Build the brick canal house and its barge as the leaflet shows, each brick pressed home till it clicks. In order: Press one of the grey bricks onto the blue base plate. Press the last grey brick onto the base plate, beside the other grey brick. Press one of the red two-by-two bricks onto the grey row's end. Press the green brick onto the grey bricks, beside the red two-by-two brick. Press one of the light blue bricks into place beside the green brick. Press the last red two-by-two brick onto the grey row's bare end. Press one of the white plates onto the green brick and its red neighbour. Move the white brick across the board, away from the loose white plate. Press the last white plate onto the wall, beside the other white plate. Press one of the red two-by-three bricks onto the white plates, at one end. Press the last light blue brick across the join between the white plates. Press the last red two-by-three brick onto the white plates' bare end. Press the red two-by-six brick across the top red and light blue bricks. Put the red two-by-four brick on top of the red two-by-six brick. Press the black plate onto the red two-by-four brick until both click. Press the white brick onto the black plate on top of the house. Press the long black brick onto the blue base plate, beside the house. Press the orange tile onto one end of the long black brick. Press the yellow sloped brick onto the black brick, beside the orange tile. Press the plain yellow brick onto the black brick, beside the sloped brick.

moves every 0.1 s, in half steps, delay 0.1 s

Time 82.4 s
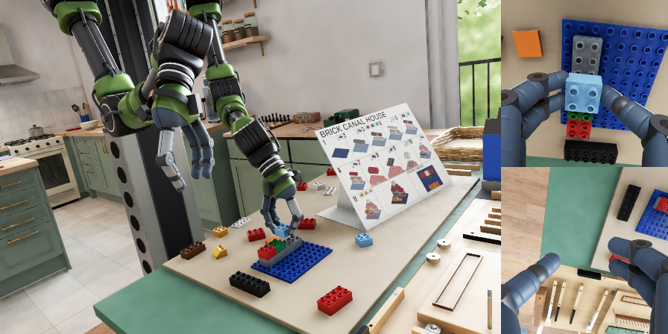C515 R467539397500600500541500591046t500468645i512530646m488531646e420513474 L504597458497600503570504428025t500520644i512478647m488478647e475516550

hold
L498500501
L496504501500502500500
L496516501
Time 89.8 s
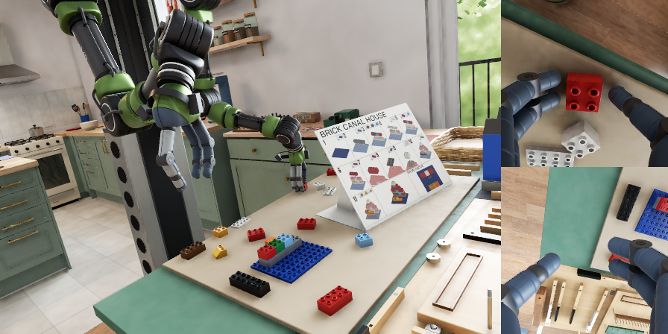C515 R467539397500600500541500591046t500468645i512530646m488531646e420513474 L528610572500600500540500591046t500532645i512470647m488469647e451521594

Lt500495500i500505500m500505500
hold
Lt500495500i500505500m500505500
Lt500495500i500505500m500505500
Lt500495500i500505500m500505500
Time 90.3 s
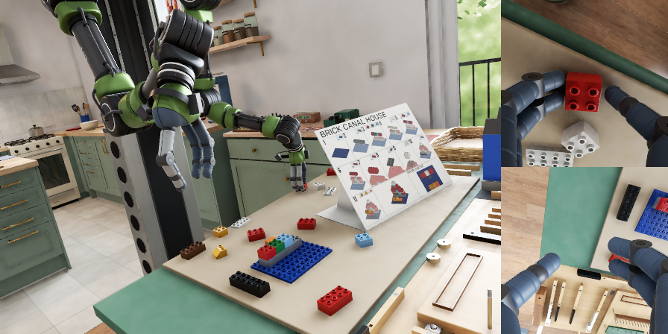C515 R467539397500600500541500591046t500468645i512530646m488531646e420513474 L528610573500600500540500591037t500528645i512474647m488473647e451521594

Lt500495500i500505500m500505500
Lt500495500i500505500m500505500
Lt500496499i500503499m500503499
Lt500487495i500510496m500511496
Lt500478490i500517493m500518493
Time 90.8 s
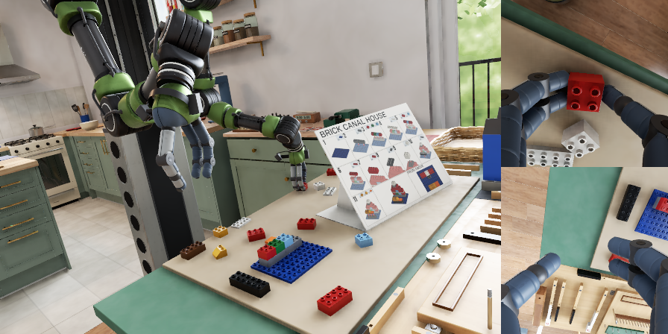C515 R467539397500600500541500591046t500468645i512530646m488531646e420513474 L528610573500600500540500591028t500523646i512478647m488478647e451521594

Lt500476489i500519493m500520493
Li500520493m500520493
L499488496500504500500
L495466487500508500500
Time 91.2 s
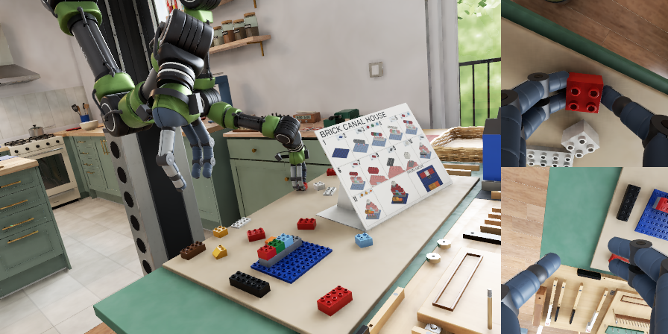C515 R467539397500600500541500591046t500468645i512530646m488531646e420513474 L528610573500600500541500591025t500521644i512479646m488478646e451521594

L491456461500522500500
L484462423500540500500
L480476395500554500500
L479486378498562501500
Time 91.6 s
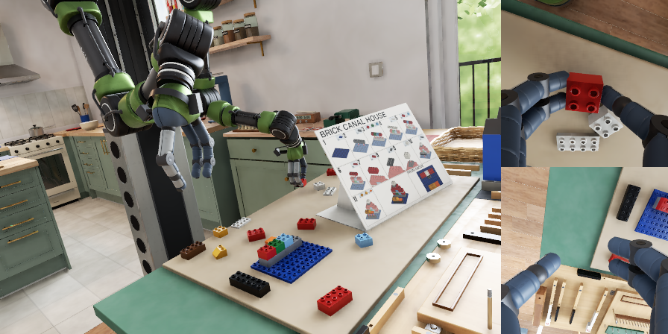C515 R467539397500600500541500591046t500468645i512530646m488531646e420513474 L527604564500600501555499584025t500521644i512479646m488478646e450521596

L477490374499564503500
L475492373499566503500
L477492373499566503500
L475492373499566503500
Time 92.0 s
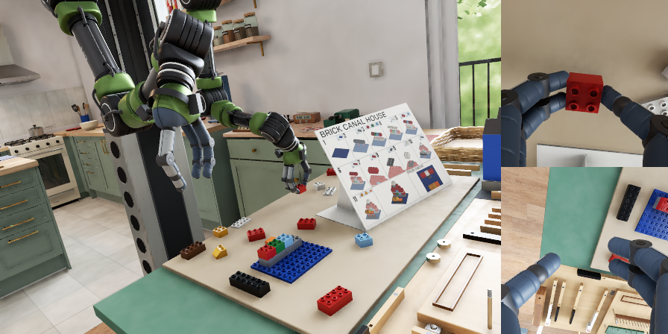C515 R467539397500600500541500591046t500468645i512530646m488531646e420513474 L523602542500600502582499557025t500521644i512479646m488478646e457522597

L477492373499566503500
L475490373499564503500
L475490375499564503500
L476490377499564503500
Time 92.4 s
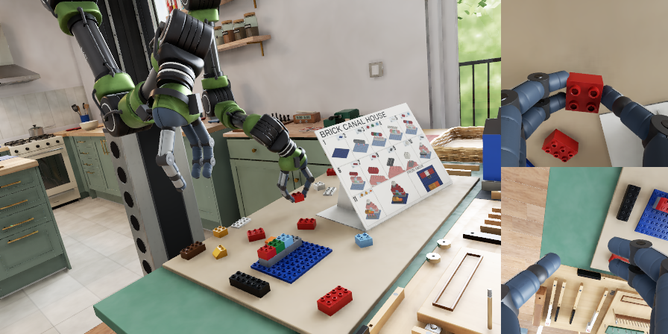C515 R467539397500600500541500591046t500468645i512530646m488531646e420513474 L519601520499600502598501521025t500521644i512479646m488478646e464523591

L478492376497566503500
L476492377497566503500
L477490374497564503500
L475490375499564503500
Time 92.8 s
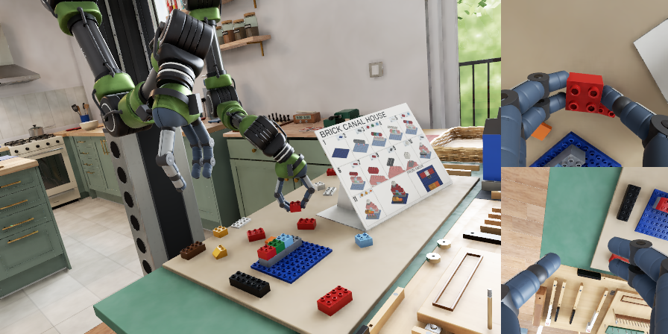C515 R467539397500600500541500591046t500468645i512530646m488531646e420513474 L515600497498600502598502481025t500521644i512479646m488478646e469523580

L475490375499564503500
L476490377497564503500
L479490386497560503500
L483492402497552503500
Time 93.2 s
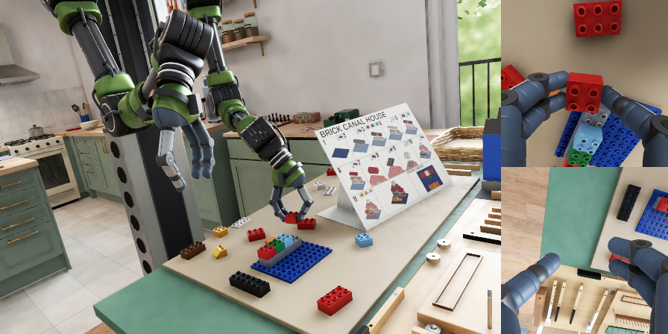C515 R467539397500600500541500591046t500468645i512530646m488531646e420513474 L511598475497600503583504445025t500521644i512479646m488478646e473521566

L487494433498536501500
L492496465498520501500
hold
Lt500478491m500521492
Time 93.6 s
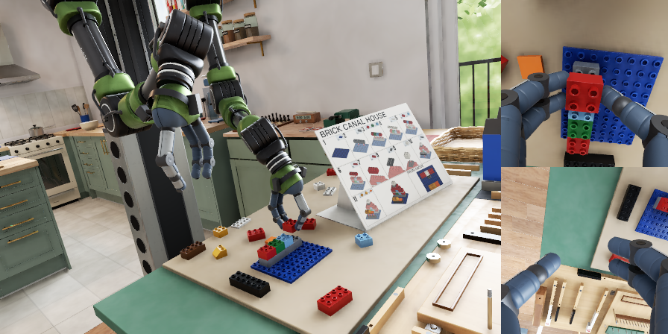C515 R467539397500600500541500591046t500468645i512530646m488531646e420513474 L509598463498600503570504428025t500521644i512479646m488478646e476518555

L501498502
L501498502
hold
L499502503497498499500
L499510503
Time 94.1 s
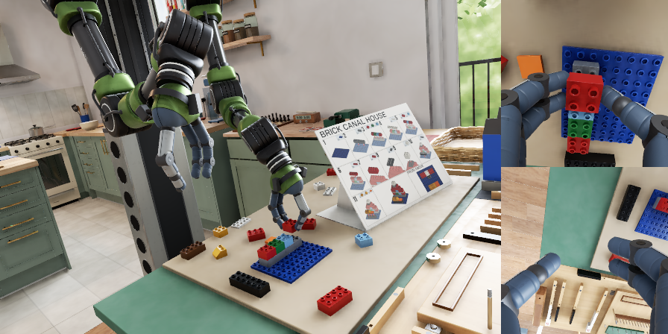C515 R467539397500600500541500591046t500468645i512530646m488531646e420513474 L509598463497600503570504428025t500521644i512479646m488478646e476518555

L497522503
L499526503
L497524503
L499516503
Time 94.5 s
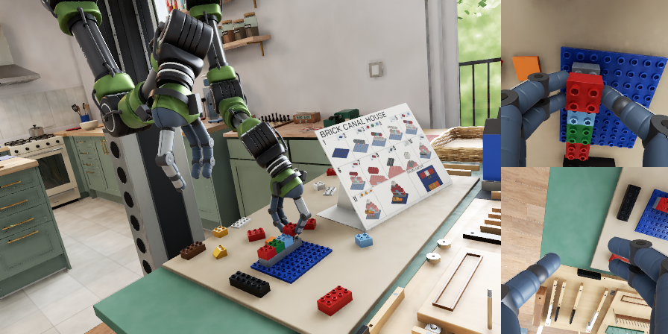C515 R467539397500600500541500591046t500468645i512530646m488531646e420513474 L509601463498600502570503429025t500521644i512479646m488478646e476518555

L499510503
hold
L500502500
L500502500
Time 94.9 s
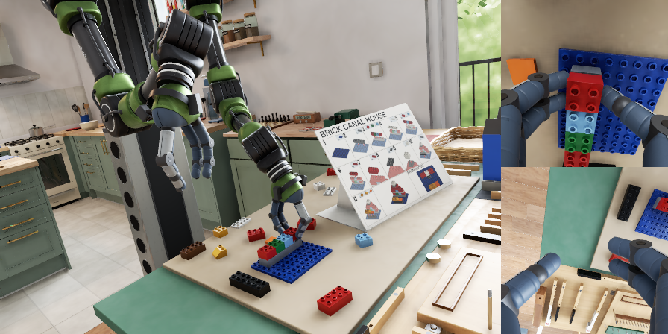C515 R467539397500600500541500591046t500468645i512530646m488531646e420513474 L509603463498600502570503429025t500521644i512479646m488478646e476518554

L499502498
L499506498
L498514501
L499522503
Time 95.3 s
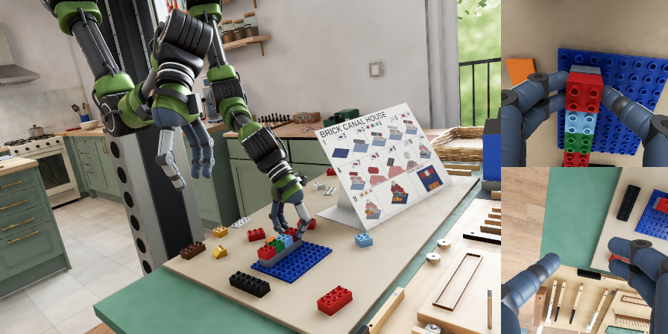C515 R467539398500600500541500591046t500468645i512530646m488531646e420513474 L509604463498600502570503429025t500521644i512478646m488478646e476517553

L499526503
L499524503
hold
L499518504t500478491m500520493
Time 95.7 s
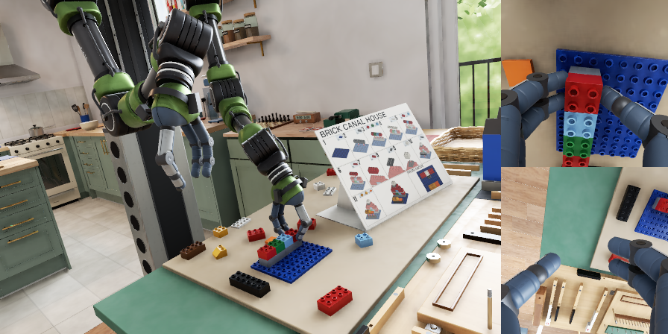C515 R467539398500600499541500591046t500468645i512530646m488531646e420513474 L509605463498600502570503429025t500520644i512478646m488478646e476517552

L498506505
L498500505
hold
hold
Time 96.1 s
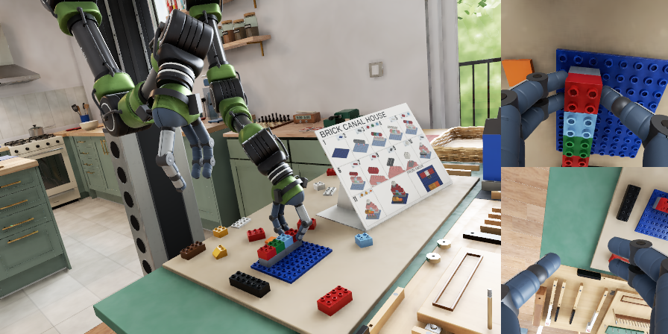C515 R467539397500600500541500591046t500468645i512530646m488531646e420513474 L509605463498600502570503429025t500520643i512478646m488477646e476517552

hold
Lt500483494i500516495m500516495
Lt500494498i500505499m500505499
Lt500501500i500499500m500499500
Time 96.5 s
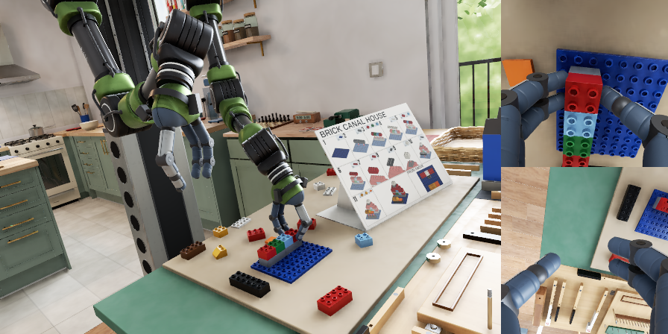C515 R467539397500600500541500591046t500468645i512530646m488531646e420513474 L509605463498600502570503429026t500520644i512478646m488477646e476517553

Lt500502500i500498500m500498500
Lt500503500i500497500m500497500
Lt500503500i500496500m500496500
Lt500507501i500494500m500494500
Lt500507501
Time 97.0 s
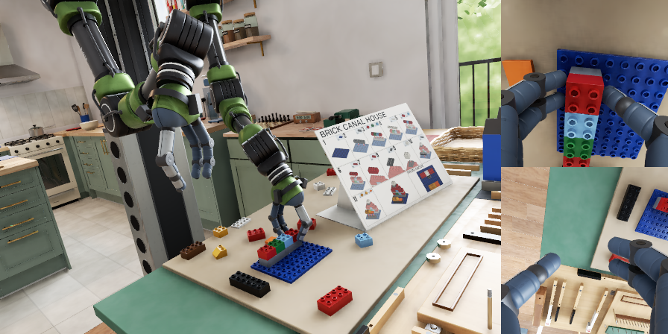C515 R467539397500600500541500591046t500468645i512530646m488531646e420513474 L509605463498600502570503429033t500524644i512474647m488474646e476517553

Lt500506501
hold
L501492502i500499500
L501460502
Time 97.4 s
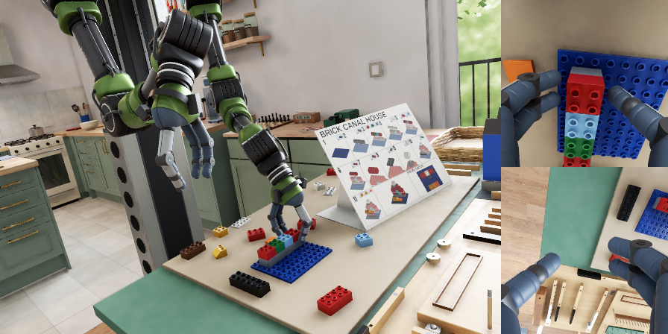C515 R467539397500600500541500591046t500468645i512530646m488531646e420513474 L508605463498600502570503429044t500531645i512470647m488470646e476517553

L501430502
L499434503
hold
hold
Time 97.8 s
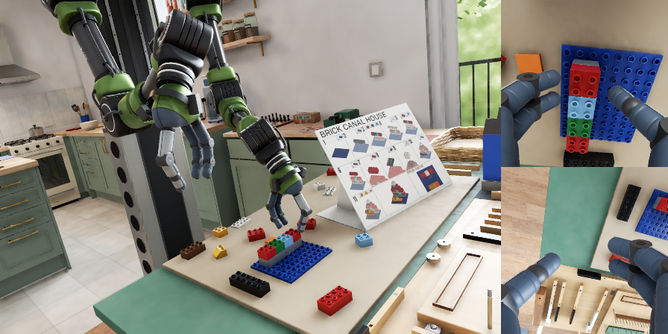C515 R467539397500600500541500591046t500468645i512530646m488531646e420513474 L509596463498600502570503429045t500531645i512469647m488469646e475518556

hold
hold
Lt500503501i500498501m500498501
Lt500513503i500487503m500487503
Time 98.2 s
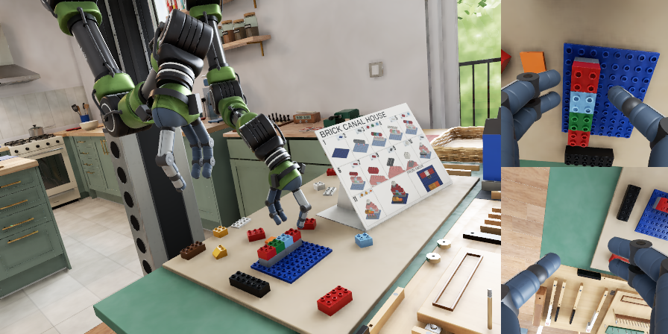C515 R467539397500600500541500591046t500468645i512530646m488531646e420513474 L509595463498600502570503429045t500531645i512469647m488469646e475518556

Lt500528503i500472503m500474503
Lt500535501i500467501m500463500
Lt500531497i500469497m500472498
Lm500480496
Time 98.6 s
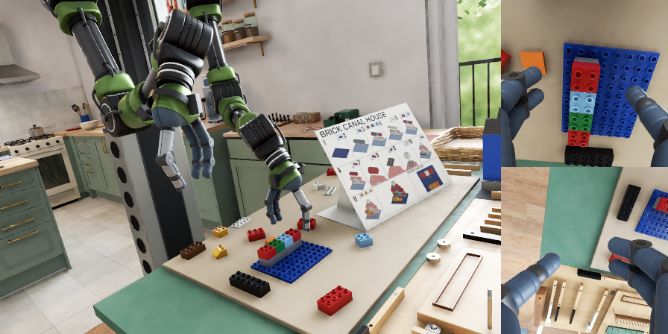C515 R467539397500600500541500591046t500468645i512530646m488531646e420513474 L509595463498600502570503429093t500556649i512445650m488446650e475518556

hold
Lm500495499
hold
L492496513500498500500t500491500i500508500m500509500
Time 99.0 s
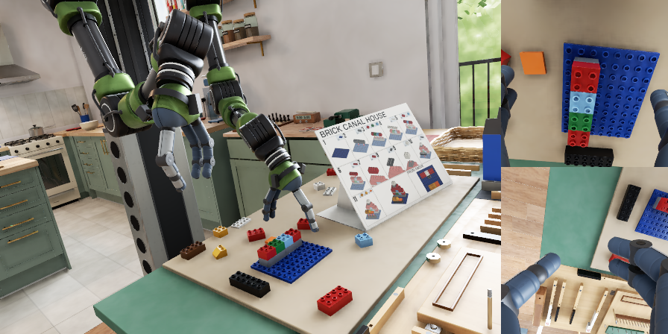C515 R467539397500600500541500591046t500468645i512530646m488531646e420513474 L509595463498600502570503429126t500574645i512427647m488426646e475518556

L478494533t500488500i500511500m500512500
L460492561500496500500t500488500i500511500m500511500
L443490586499494498500t500489499i500510499m500510499
L433488600497492499500t500488500i500510500m500511500
